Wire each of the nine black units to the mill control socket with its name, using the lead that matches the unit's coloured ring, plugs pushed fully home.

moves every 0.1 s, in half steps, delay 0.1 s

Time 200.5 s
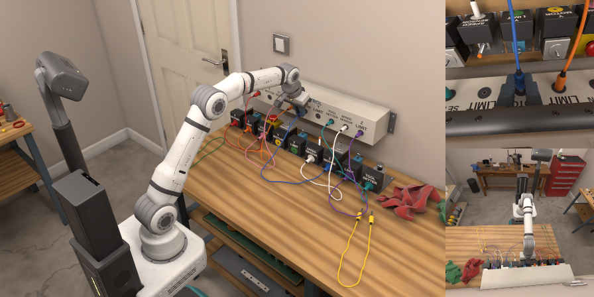C536 R559731616527593526431500572014e473665541

R519502520
hold
hold
R508502509
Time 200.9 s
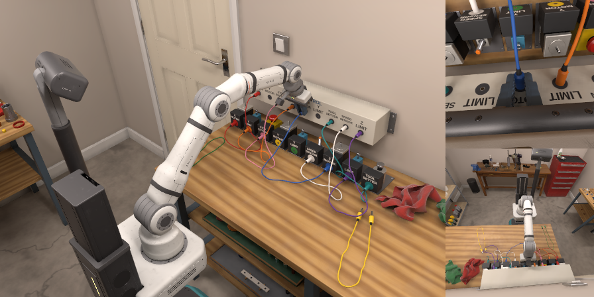C536 R561731618527593525431500572014e475668543

R504500504
R500500500
R496500496
hold
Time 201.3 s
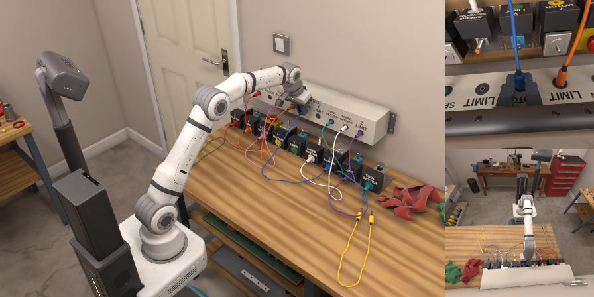C536 R561731618528592527431500572014e474666542

hold
R496498496500500500516
hold
hold
